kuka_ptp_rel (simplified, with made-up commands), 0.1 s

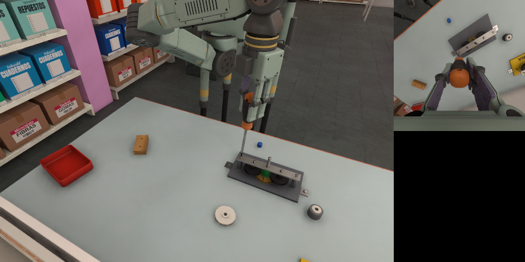R joints 18 118 -67 100 -57 105 -64, 549 278 216, 0 0 -100, 40 92 0, 30. Torso joints 598. Base. Camera 1002 440 520, -64 -45 -63, -57 82 0

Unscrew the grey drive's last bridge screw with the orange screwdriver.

PTP_REL {A1 0.03, A2 0.28, A3 -0.31, A4 -0.05, A5 0.12, A6 -0.25, A7 12.39}
GRIP(0.2)
